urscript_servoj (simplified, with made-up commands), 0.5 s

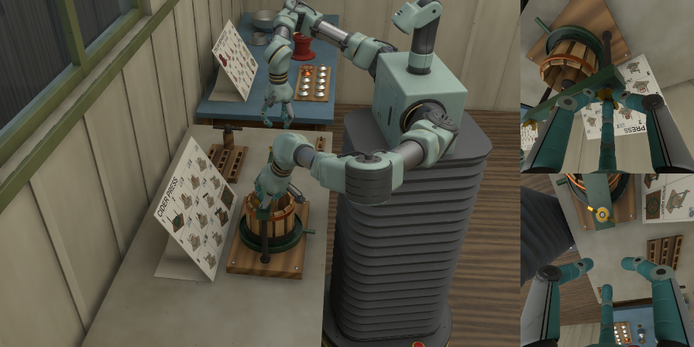R joints 112 41 -103 121 -104 99 -78, 404 -166 1054, -3 1 -100, 58 -82 -2, 48, tips 0 -32 146, 28 16 147, -28 16 147. L joints 110 50 -116 121 -112 62 129, 485 174 1000, 28 -28 -92, 32 93 -19, 11, tips 0 17 146, 12 -8 146, -9 -4 145. Torso joints 391. Base. Camera 563 1289 1926, -5 -80 -60, -100 8 -2
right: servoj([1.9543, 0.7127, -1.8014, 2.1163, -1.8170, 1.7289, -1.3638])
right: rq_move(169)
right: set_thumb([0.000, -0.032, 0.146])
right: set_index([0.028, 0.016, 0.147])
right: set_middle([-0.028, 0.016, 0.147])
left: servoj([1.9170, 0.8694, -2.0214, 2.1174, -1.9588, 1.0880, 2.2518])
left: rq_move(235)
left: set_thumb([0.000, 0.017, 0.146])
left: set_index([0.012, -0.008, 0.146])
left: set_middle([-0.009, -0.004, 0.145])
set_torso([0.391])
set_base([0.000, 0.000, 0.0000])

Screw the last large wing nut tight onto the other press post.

right: servoj([1.9562, 0.7113, -1.8010, 2.1120, -1.8146, 1.7313, -1.3679])
right: set_index([0.029, 0.016, 0.146])
left: servoj([1.9217, 0.8672, -2.0527, 1.9582, -1.6011, 1.0482, 1.4812])
left: rq_move(255)
left: set_thumb([0.001, 0.003, 0.138])
left: set_index([-0.001, 0.009, 0.135])
left: set_middle([-0.005, -0.002, 0.144])
set_torso([0.390])
set_base([0.000, 0.000, 0.0001])
